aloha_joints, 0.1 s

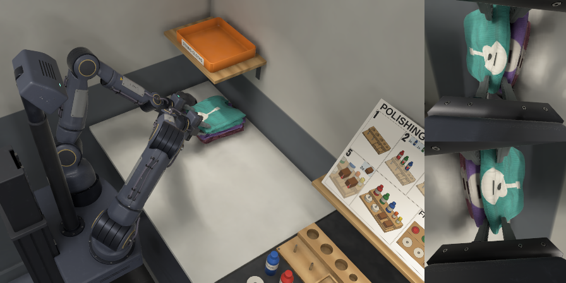R joints -29 51 16 91 -99 50 14, 590 80 90, 79 0 -61, 61 1 79, 26. L joints -18 26 -17 113 -137 14 39, 590 203 88, 79 0 -62, -62 0 -79, 26. Torso joints 400. Base. Camera -160 -1043 1404, 40 57 -72, 83 -55 3
[-0.317, 0.462, -0.300, 1.970, -2.385, 0.250, 0.688, 0.24, -0.500, 0.887, 0.276, 1.592, -1.721, 0.880, 0.240, 0.24, 0.400, 0.000, 0.000, 0.000]

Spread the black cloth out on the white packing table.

[-0.317, 0.462, -0.300, 1.970, -2.385, 0.250, 0.688, 0.24, -0.501, 0.887, 0.276, 1.591, -1.720, 0.881, 0.240, 0.24, 0.400, 0.000, 0.000, 0.000]
